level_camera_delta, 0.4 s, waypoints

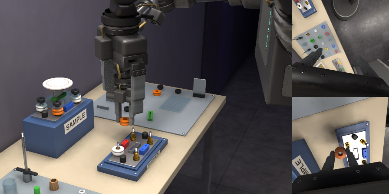R -58 640 1262, 0 100 0, 91 0 -41, 34. L -40 328 748, 0 100 0, 49 0 -87, 110. Camera 728, 1 41 91, 100 -1 0

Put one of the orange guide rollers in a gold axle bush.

R535493374500500500491 L500500500
